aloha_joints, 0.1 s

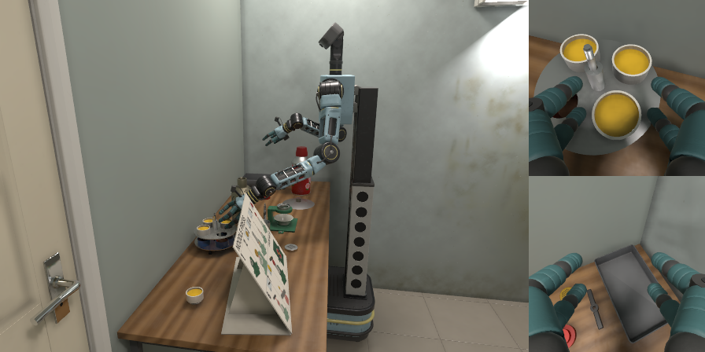R joints -14 15 -36 134 -44 -85 147, 413 -179 301, 74 -34 -58, -42 -91 0, 67, tips 19 -42 131, 19 42 131, -19 42 131, -19 -42 131. L joints -5 21 26 68 50 -26 55, 479 557 104, 76 23 -61, 29 -96 0, 67, tips 19 42 131, 19 -42 131, -19 -42 131, -19 42 131. Torso joints 871. Base. Camera 62 1870 684, 18 -94 -28, -98 -18 -1
[-0.085, 0.367, 0.452, 1.194, 0.878, -0.454, 0.954, 0.60, 0.019, 0.042, 0.131, 0.019, -0.042, 0.131, -0.019, -0.042, 0.131, -0.019, 0.042, 0.131, -0.249, 0.270, -0.637, 2.340, -0.774, -1.484, 2.564, 0.60, 0.019, -0.042, 0.131, 0.019, 0.042, 0.131, -0.019, 0.042, 0.131, -0.019, -0.042, 0.131, 0.871, 0.000, 0.000, 0.000]

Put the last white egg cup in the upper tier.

[-0.149, 0.412, 0.477, 1.321, 0.875, -0.568, 1.008, 0.61, 0.019, 0.042, 0.131, 0.019, -0.042, 0.131, -0.019, -0.043, 0.131, -0.019, 0.043, 0.131, -0.249, 0.270, -0.638, 2.341, -0.775, -1.485, 2.564, 0.61, 0.019, -0.042, 0.131, 0.019, 0.042, 0.131, -0.019, 0.042, 0.131, -0.019, -0.043, 0.131, 0.871, 0.000, 0.000, 0.000]
